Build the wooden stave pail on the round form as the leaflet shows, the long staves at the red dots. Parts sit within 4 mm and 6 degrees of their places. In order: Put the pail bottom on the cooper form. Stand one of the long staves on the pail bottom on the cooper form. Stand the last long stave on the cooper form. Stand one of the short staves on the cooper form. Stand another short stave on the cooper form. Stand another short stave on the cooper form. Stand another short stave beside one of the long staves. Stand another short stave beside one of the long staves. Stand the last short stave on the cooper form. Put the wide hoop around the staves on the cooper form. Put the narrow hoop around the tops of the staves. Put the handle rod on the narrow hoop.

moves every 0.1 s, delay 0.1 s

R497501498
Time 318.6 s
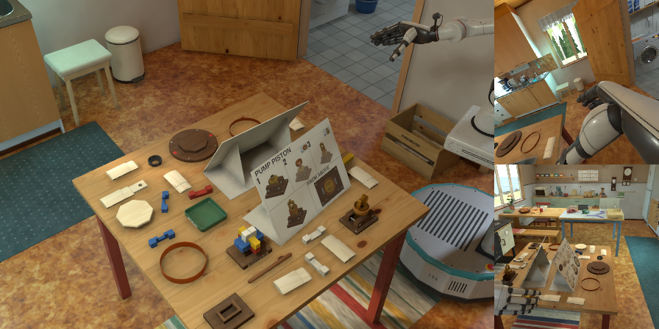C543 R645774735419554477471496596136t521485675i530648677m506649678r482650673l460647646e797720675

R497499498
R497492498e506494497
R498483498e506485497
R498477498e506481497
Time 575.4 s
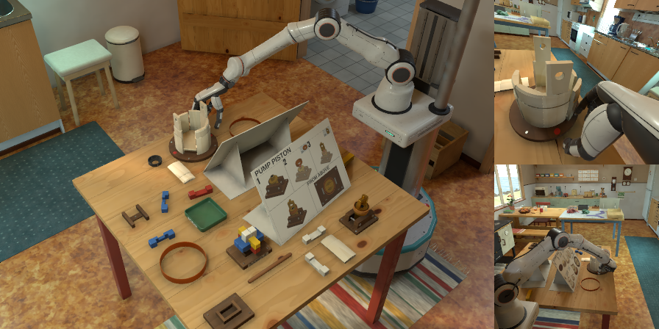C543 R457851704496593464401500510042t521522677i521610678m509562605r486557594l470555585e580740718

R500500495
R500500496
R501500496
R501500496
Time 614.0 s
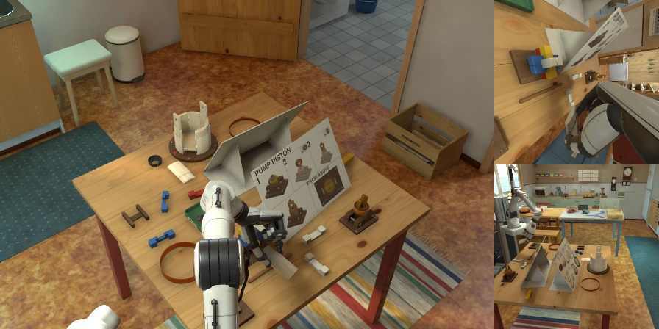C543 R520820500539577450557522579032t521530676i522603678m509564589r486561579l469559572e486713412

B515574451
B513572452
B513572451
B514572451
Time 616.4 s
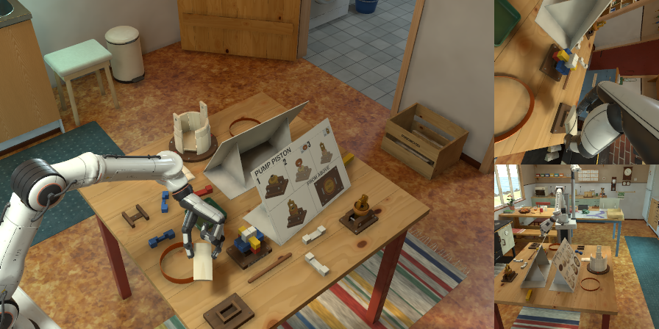C543 R466820503490577437597522512032t522530677i522603678m509564589r486561579l469559572e379714469

B507543472
B507539474
B507537475
Rt501532492 B506534477
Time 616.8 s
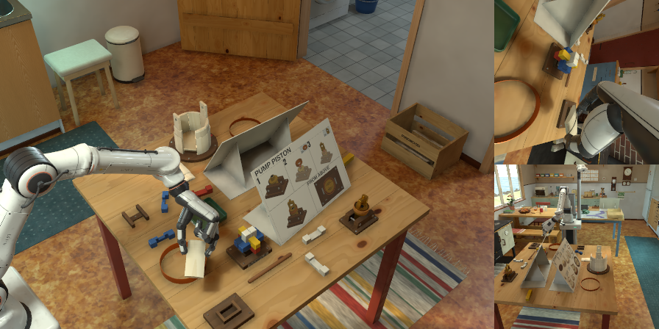C543 R462820506485577438597522504032t522530677i522603678m509564589r486561579l469559572e371714480

B505531479
B504528482
B504524485
B503521486
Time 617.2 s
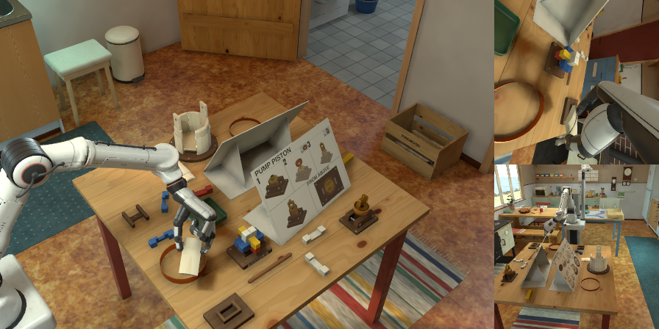C543 R458820508481577439597522498032t521530677i522603678m509564589r486561579l469559572e366714488

B503517488
B502514491
B502510494
B501507495
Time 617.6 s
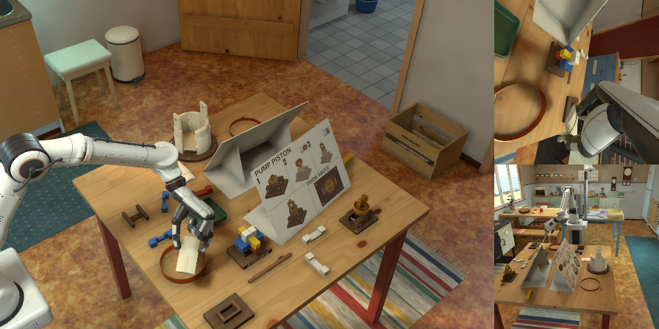C543 R456820510479577440597522495032t521530677i522603678m509564589r486561579l469559572e363714493

hold
hold
hold
B500501500
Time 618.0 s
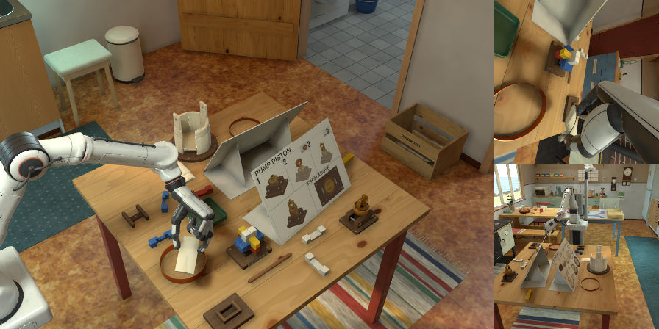C543 R456820510479577440597522494032t521530677i522603678m509564589r486561579l469559572e363714494

B499503498
B498506494
B497511491
B496515488
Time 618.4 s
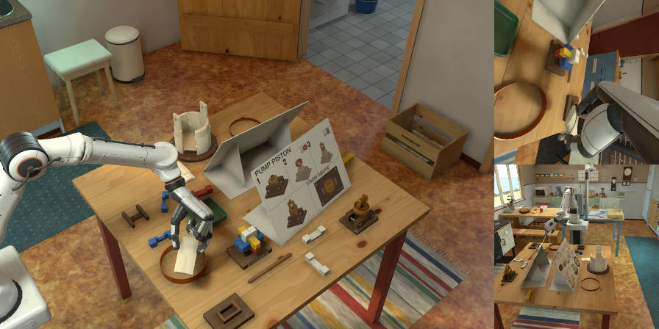C543 R455820509478577440597522493032t521530677i522603678m509564589r486561579l469559572e362714494

B495519485
B494522481
B493526477
B492531474
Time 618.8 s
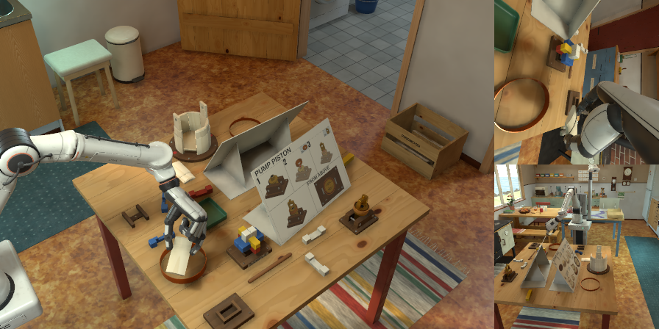C543 R450820508475577441597522488032t521530677i522603678m509564589r486561579l469559572e357714497

B491536471
B491539469
B490543466
B489546464
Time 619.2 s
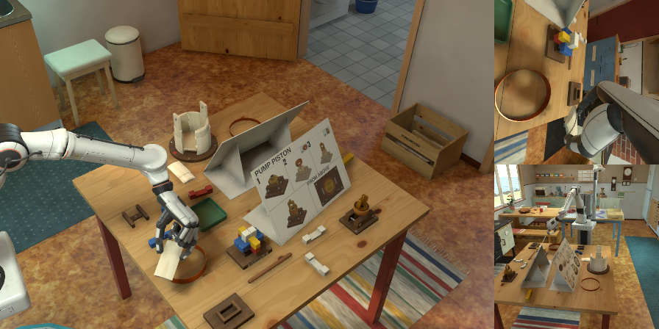C543 R442820504469577444595522479032t521530677i522603678m509564589r486561579l469559572e349714501

B488549460
B487552458
B487556455
B487557454
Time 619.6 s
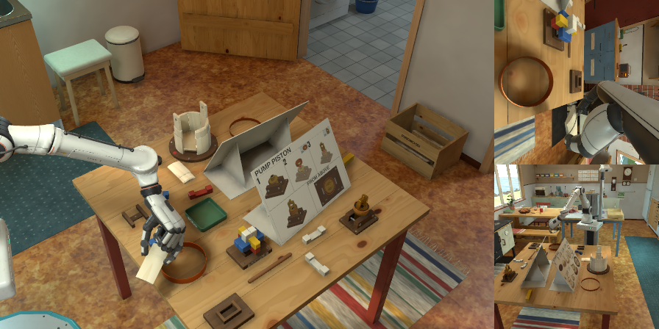C543 R430820501463577448592522467032t521530677i522603678m509564589r486561579l469559572e337714510

B486560451
B485561450
B485564448
B485567445
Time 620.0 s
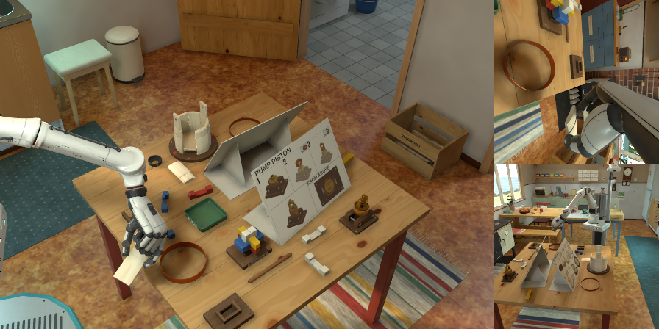C543 R414820498455577454586522454032t521530677i522603678m509564589r486561579l469559572e325714522

B485568445
B485569444
B484571443
B484571443
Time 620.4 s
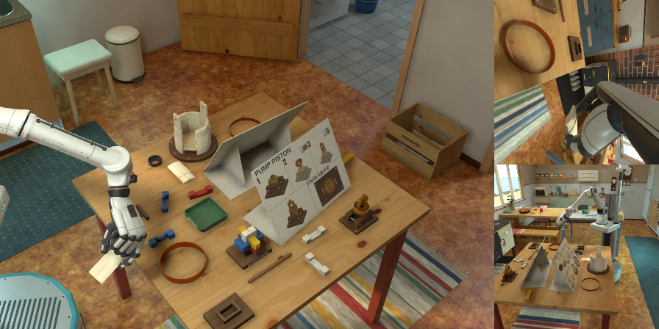C543 R397820500448577463577522440032t521530677i522603678m509564589r486561579l469559572e314715538

B485571442
B484572441
B483572442
B483574440
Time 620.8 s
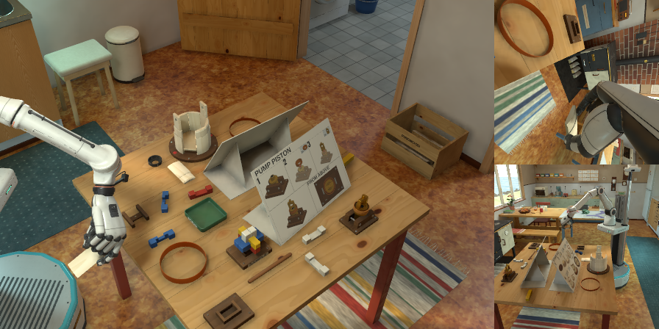C543 R380821504442577472565522427032t521530677i522603678m509564589r486561579l469559572e304714557

B484572442
B484572441
B484570443
B484569444
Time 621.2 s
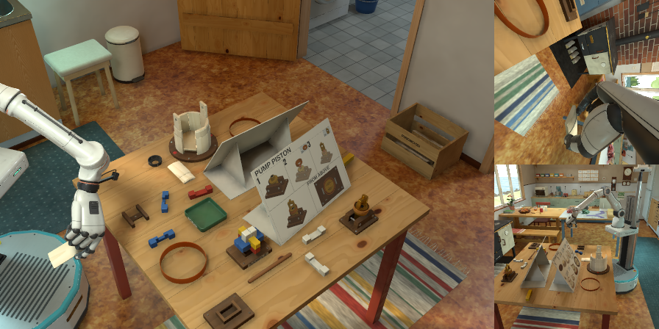C543 R365821511439577482552522418032t521530677i522603678m509564589r486561579l469559572e298714577

B485568445
B485568445
B485565448
B486563449
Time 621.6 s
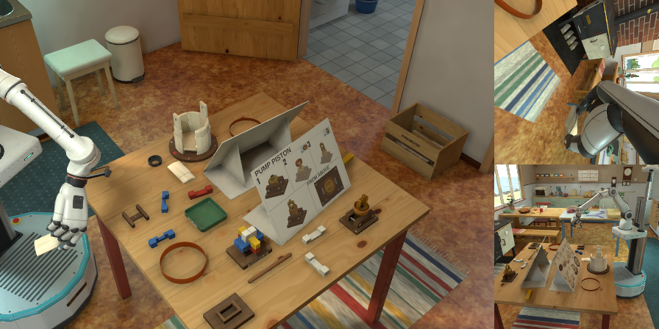C543 R349821521436577494535522409032t521530677i522603678m509564589r486561579l469559572e296714597

B486560451
B486558452
B485556455
B485554458
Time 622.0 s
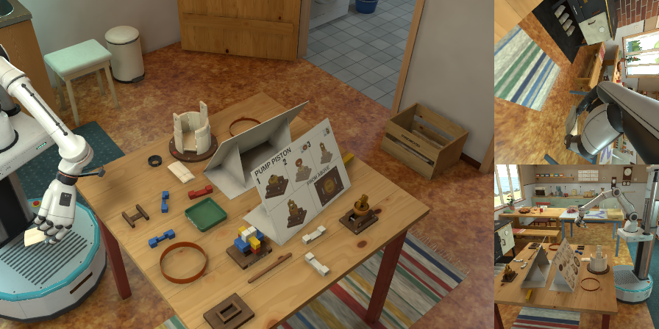C543 R338822529436577505521523405032t521530677i522603678m509564589r486561579l469559572e297713615

B487551460
B489547462
B491543464
B492540467
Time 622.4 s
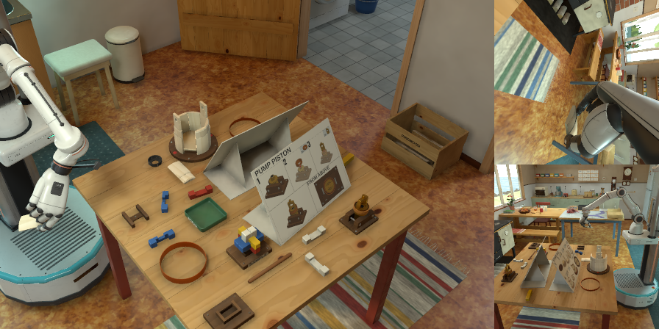C543 R330821541437577512510522403032t521530677i522603678m509564589r486561579l469559572e299712632

B492536469
B491534471
B491529476
B493525480
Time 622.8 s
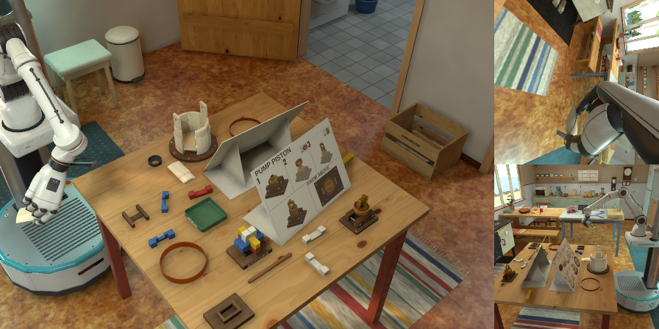C543 R326820549438577517500523403032t521530677i522603678m509564589r486561579l469559572e302712642

B495521482
B496518486
B497513490
B498509493
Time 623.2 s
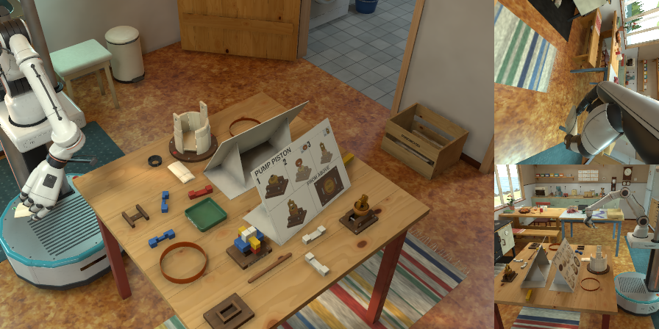C543 R323820553439577520496522403032t521530677i522603678m509564589r486561579l469559572e304711648

B499505496
hold
hold
hold
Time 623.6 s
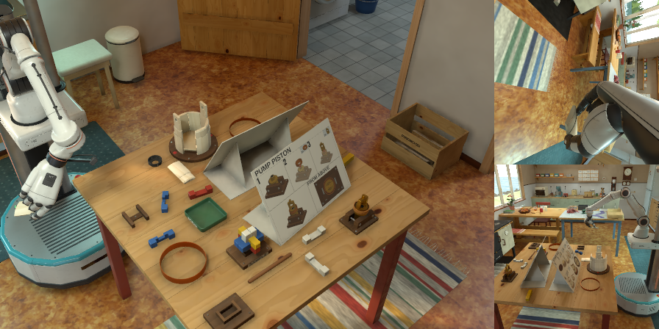C543 R323820554440577521495522403032t521530677i522603678m509564589r486561579l469559572e304711650

R503499506502498498500
R509498512504496496500
R519497520507494493500
R529496527510491490500
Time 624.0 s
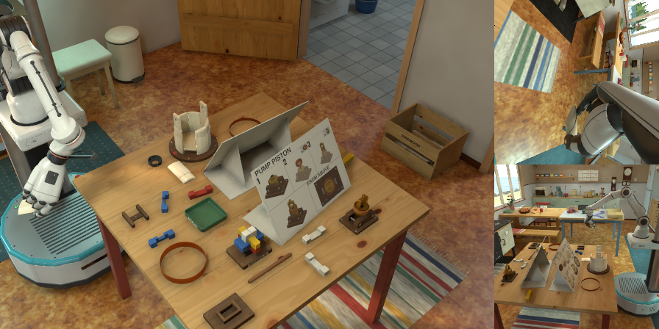C543 R326820557442578522500527404032t521530677i522603678m509564589r486561579l469559572e304710652

R539496534512487487500
R547496540514484485500
R549498544515484484500
R551500545515484484500
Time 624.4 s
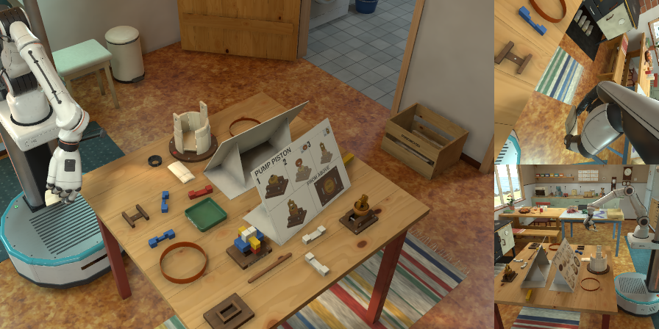C543 R345819573452584526526542413032t521530677i522603678m509564589r486561579l469559572e302706658

R550501546515484484500
R549501548516484484500
R548501549516484484500
R547501548516485484500
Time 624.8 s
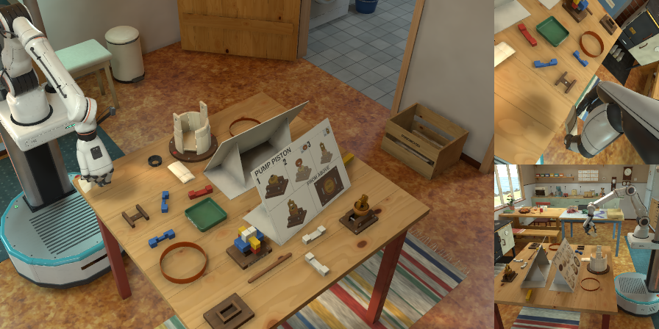C543 R368819593462586533556550434032t521530677i522603678m509564589r486561579l469559572e303705662

R548502548516485482500
R548502546515486481500
R550501546514487481500
R550502544512488481500
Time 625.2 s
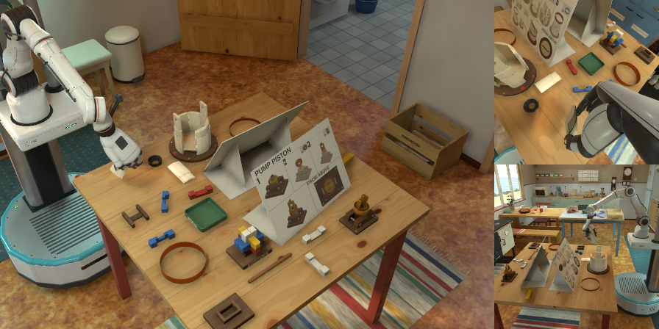C543 R391820614473586544581544462032t521530677i522603678m509564589r486561579l469559572e307706662

R551504542511490480500
R552506541510492480500
R553510540508493480500
R552514539506495481500
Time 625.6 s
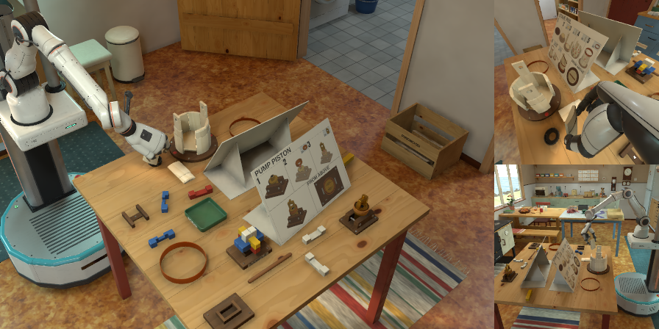C543 R415821633488584552595524482032t521530677i522603678m509564589r486561579l469559572e315711660

R547518536504498484500
R541521533503499486500
R531522529503500489500
R520519522502501493500
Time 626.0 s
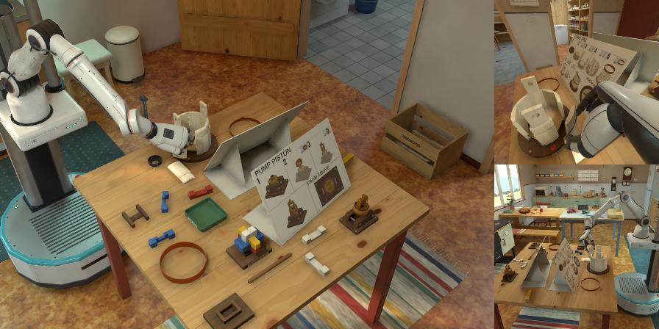C543 R437829648502583556599505490032t521530677i522603678m509564589r486561579l469559572e326719660

R510513514
R503508509
R499504504500501498500
hold
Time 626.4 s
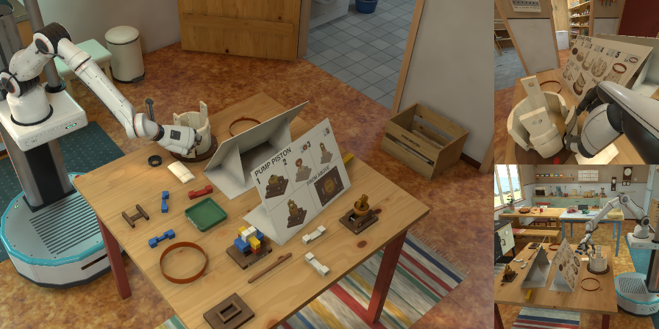C543 R441834654505582557599501489032t521530677i522603678m509564589r486561579l469559572e330722661

hold
hold
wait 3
R497501501
hold
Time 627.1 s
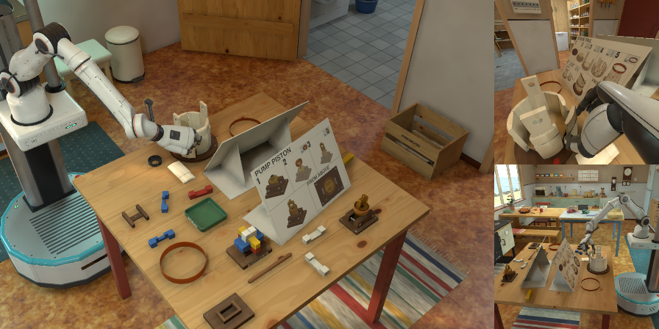C543 R441835654507582557599500489032t521530677i522603678m509564589r486561579l469559572e330722661

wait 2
R499500501
R499501504
R499501506
R499501506500499499500
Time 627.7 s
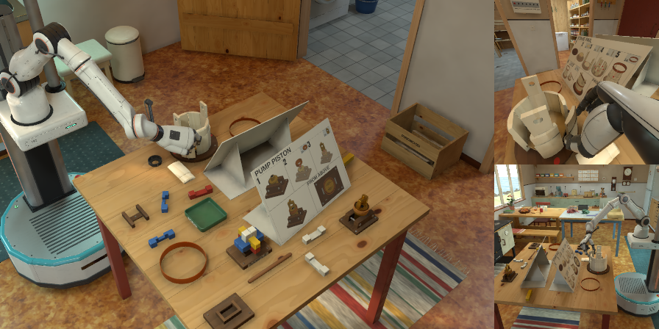C543 R441835654506582557599500489032t521530677i522603678m509564589r486561579l469559572e330722661

R499502505
R499503506500499500500
R499503505500499500500
R499503502
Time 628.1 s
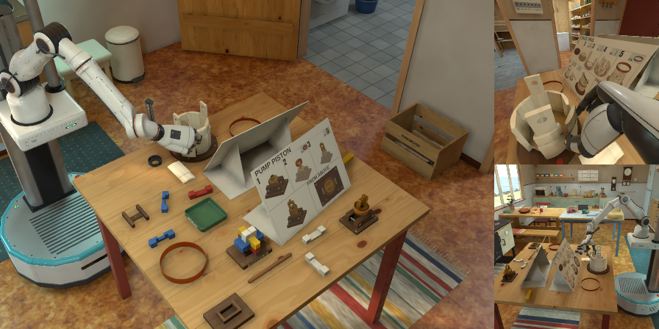C543 R441836657506582557599500490032t521530677i522603678m509564589r486561579l469559572e331722661

R498504501
R498505501
R498505500
R498500500
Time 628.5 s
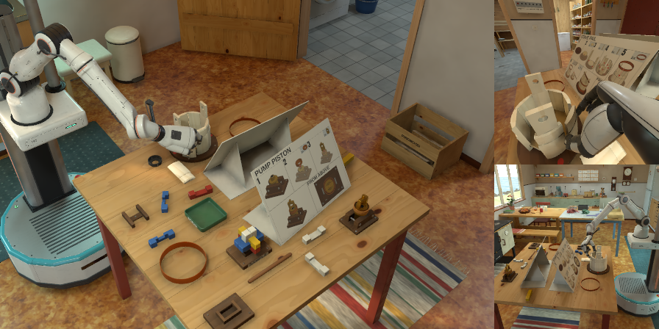C543 R442837657506582557600499490032t521530677i522603678m509564589r486561579l469559572e331723661

hold
hold
hold
hold
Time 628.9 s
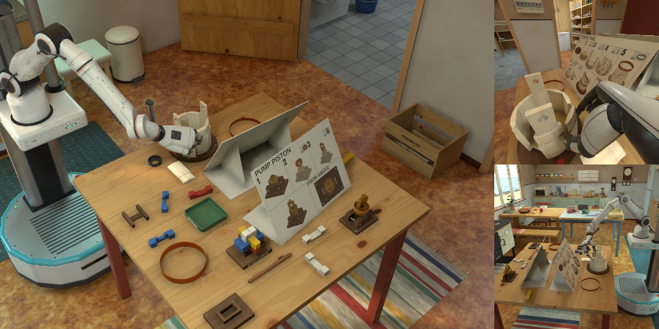C543 R441837657506582557600499490032t521530677i522603678m509564589r486561579l469559572e331723661

hold
Rt500516497i502484497
Rt500499500i500499500
Ri500501500
Rt500499500i500502500
Rt500499500i500502500
Rt500498500i500502500
Rt500494500i500505500m500499506r500497504l501498505
Rt500495500m500499508r500496505l500498505
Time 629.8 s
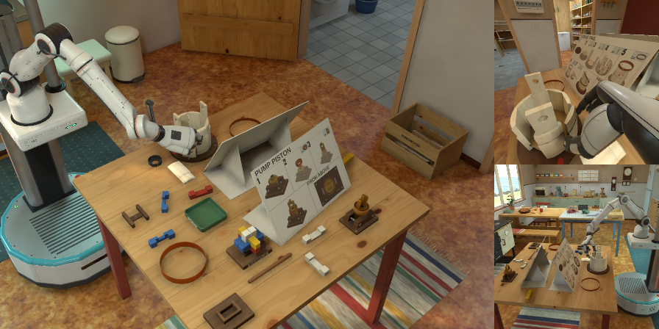C543 R441837657506582557600500490038t521527677i522607678m509564589r486561580l469559572e331723661

Rt500497500i500502500m500499508r500498509l501497508
Rm500500509r500499505l500499505
Rm500500508r500500503l500500504
Rm500499506r500500503l500500502
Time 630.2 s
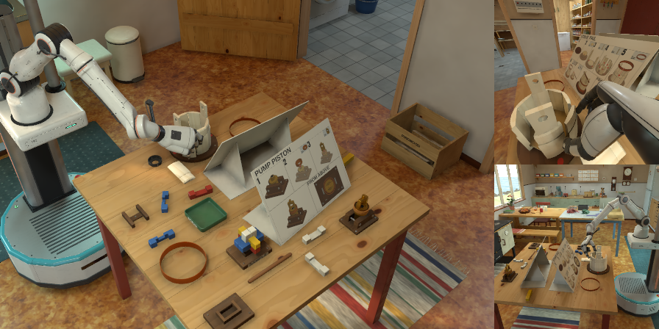C543 R441837657506582557600500490042t521523677i522610678m509562601r486558588l469556580e331723661

Rr500500503l501500502
Rm500500501r500500503l501500502
R499499498496500500500r500500503l501500502
R499499494490501501500l500499502
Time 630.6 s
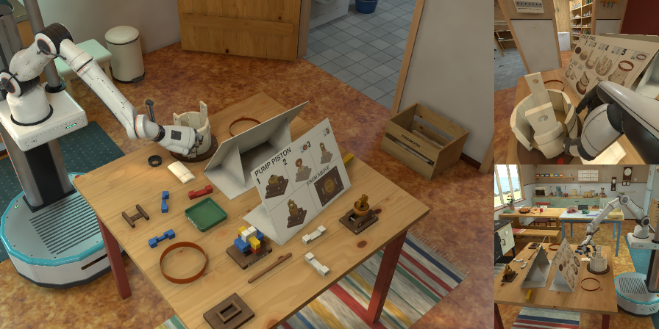C543 R441837657506582557600500490042t521522677i522610678m509562605r486557592l470556583e331723661

R498499493487502502500
R497501494487501501500
R493506497489500501500l501500500
R485514500492500501500
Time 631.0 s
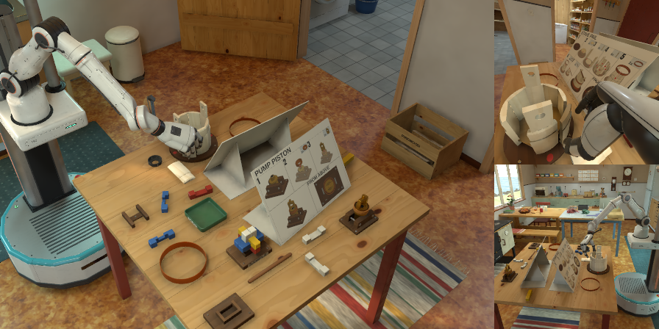C543 R441838653505591541599500489042t521523677i522610678m509562605r486557593l469555585e329719665

R480520503
R481523505498499500500
R483523504
R486521504499500500500
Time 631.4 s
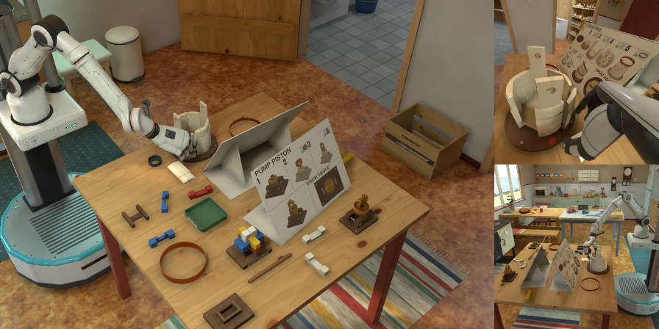C543 R434847654504593536599500489042t521523677i522610678m509562605r486557593l470556585e328718666

R490514502
R494507502
hold
hold
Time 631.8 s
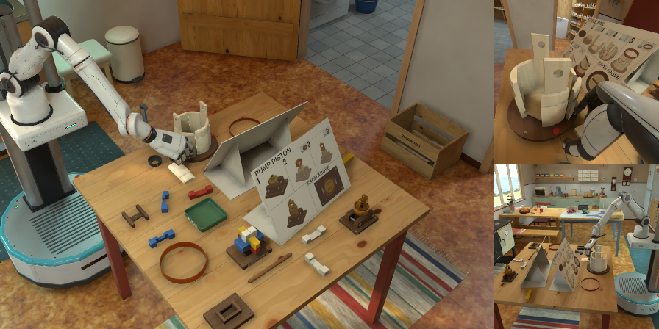C543 R431852654504594535599500489042t521523677i522610678m509562605r486557593l470556585e329719665

R498500502
R499500504
R499500506
R499500506
R498500506
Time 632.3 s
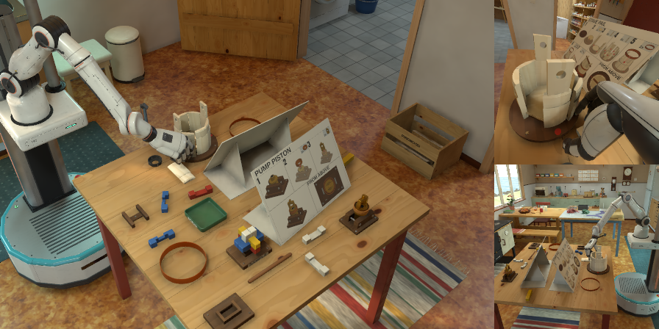C543 R431852656504594535599500489042t521523677i522610678m509562605r486557593l470556585e329718666

R498501506
R499501506
R499500506
R499500505
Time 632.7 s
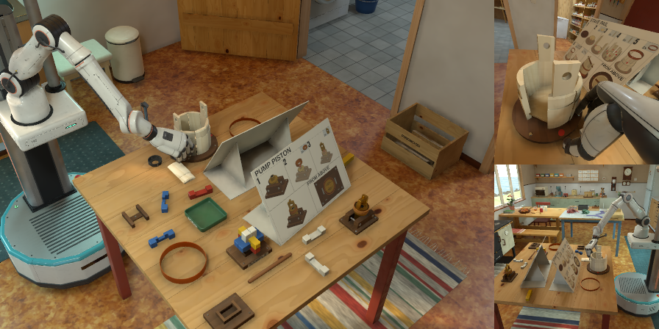C543 R431852658504594535599500489042t521523677i522610678m509562605r486557593l470556585e329718667

hold
R498500501
R498500499
R498500497
R498500495
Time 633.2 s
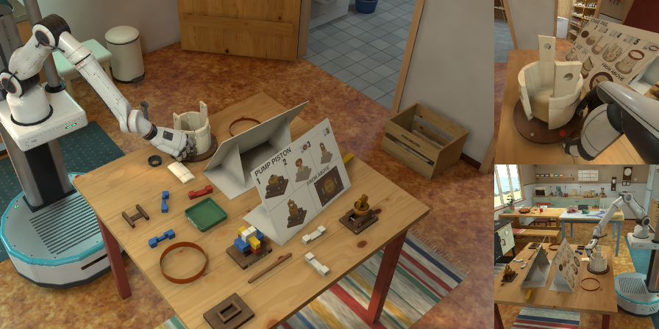C543 R431852658504594535599500489042t521523677i521610678m509562605r486557593l470556585e329718667

R498500494
R498500495
R498498497
R498496499
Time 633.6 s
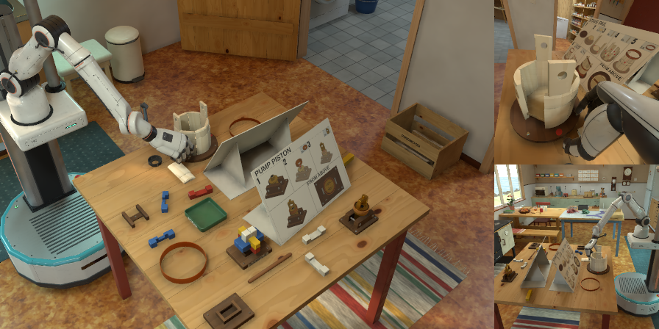C543 R431852656504593535599500489042t521523677i522610678m509562605r486557593l470556585e329718666

R498494499
R498495499
R498495499
R498495499
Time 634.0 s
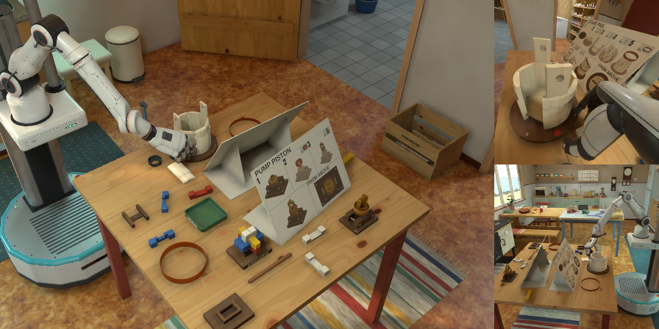C543 R431850655504594535599500489042t521523677i522610678m509562605r486557593l470556585e328717666

R498494500
R498494500
R498495500
R499495499
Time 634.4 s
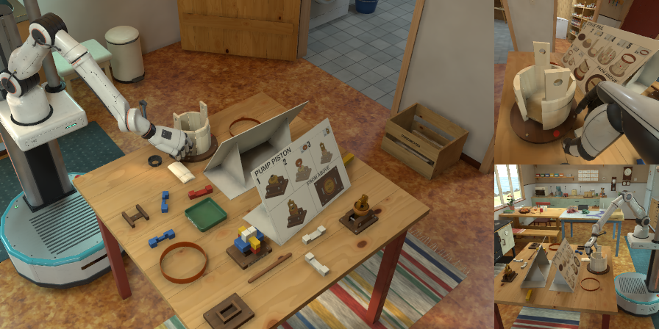C543 R431847654504594535599500489042t521523677i522610678m509562605r486557593l470556585e326716667

R499495500
R498494500
R498494500
R498494499
